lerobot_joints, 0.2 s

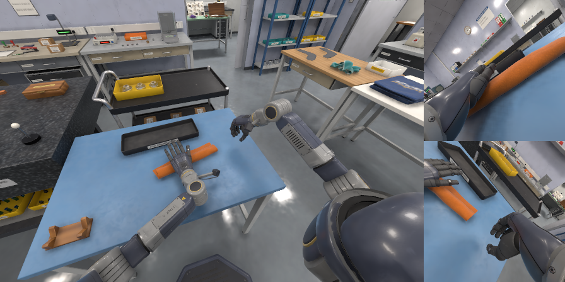R joints 61 60 -67 89 64 -70 -9, 558 -285 887, 4 3 -100, 91 42 5, 23, tips 15 28 124, 21 66 125, 4 66 125, -13 66 122, -28 68 109. L joints -4 27 -59 73 -53 -72 88, 572 -17 781, 62 12 -78, -76 -17 -63, 31, tips 57 -103 75, 27 -143 97, 4 -154 102, -18 -145 98, -40 -123 85. Torso joints 515. Base. Camera 111 -25 1377, 67 -20 -72, -29 -96 0
{"right_j1.pos": 61.4, "right_j2.pos": 60.0, "right_j3.pos": -66.8, "right_j4.pos": 89.5, "right_j5.pos": 64.0, "right_j6.pos": -70.2, "right_j7.pos": -8.7, "right_grip.pos": 24, "right_thumb_x.pos": 14.8, "right_thumb_y.pos": 28.1, "right_thumb_z.pos": 124.3, "right_index_x.pos": 20.8, "right_index_y.pos": 65.8, "right_index_z.pos": 125.1, "right_middle_x.pos": 4.0, "right_middle_y.pos": 65.6, "right_middle_z.pos": 125.1, "right_ring_x.pos": -12.5, "right_ring_y.pos": 65.8, "right_ring_z.pos": 121.7, "right_little_x.pos": -27.7, "right_little_y.pos": 67.8, "right_little_z.pos": 109.3, "left_j1.pos": -4.2, "left_j2.pos": 27.1, "left_j3.pos": -59.2, "left_j4.pos": 73.4, "left_j5.pos": -52.9, "left_j6.pos": -71.6, "left_j7.pos": 87.9, "left_grip.pos": 32, "left_thumb_x.pos": 56.9, "left_thumb_y.pos": -102.7, "left_thumb_z.pos": 75.4, "left_index_x.pos": 26.9, "left_index_y.pos": -142.9, "left_index_z.pos": 96.7, "left_middle_x.pos": 4.4, "left_middle_y.pos": -153.6, "left_middle_z.pos": 101.8, "left_ring_x.pos": -17.5, "left_ring_y.pos": -144.7, "left_ring_z.pos": 97.7, "left_little_x.pos": -39.9, "left_little_y.pos": -123.0, "left_little_z.pos": 85.4, "t1.pos": 514.8, "forward.pos": 0.0, "left.pos": 0.0, "turn_left.pos": 0.0}

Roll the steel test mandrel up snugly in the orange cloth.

{"right_j1.pos": 61.5, "right_j2.pos": 60.0, "right_j3.pos": -66.8, "right_j4.pos": 89.7, "right_j5.pos": 63.9, "right_j6.pos": -70.3, "right_j7.pos": -8.6, "right_grip.pos": 23, "right_thumb_x.pos": 14.7, "right_thumb_y.pos": 27.8, "right_thumb_z.pos": 124.0, "right_index_x.pos": 20.9, "right_index_y.pos": 65.8, "right_index_z.pos": 125.0, "right_middle_x.pos": 3.7, "right_middle_y.pos": 65.8, "right_middle_z.pos": 125.1, "right_ring_x.pos": -12.7, "right_ring_y.pos": 65.8, "right_ring_z.pos": 121.9, "right_little_x.pos": -27.7, "right_little_y.pos": 67.9, "right_little_z.pos": 109.3, "left_j1.pos": -4.2, "left_j2.pos": 26.1, "left_j3.pos": -58.7, "left_j4.pos": 78.3, "left_j5.pos": -51.0, "left_j6.pos": -74.2, "left_j7.pos": 83.2, "left_grip.pos": 31, "left_thumb_x.pos": 55.9, "left_thumb_y.pos": -103.7, "left_thumb_z.pos": 74.4, "left_index_x.pos": 26.9, "left_index_y.pos": -142.9, "left_index_z.pos": 96.6, "left_middle_x.pos": 3.9, "left_middle_y.pos": -153.1, "left_middle_z.pos": 101.9, "left_ring_x.pos": -18.2, "left_ring_y.pos": -144.3, "left_ring_z.pos": 98.0, "left_little_x.pos": -39.8, "left_little_y.pos": -123.1, "left_little_z.pos": 85.6, "t1.pos": 514.9, "forward.pos": 0.0, "left.pos": 0.0, "turn_left.pos": 0.0}
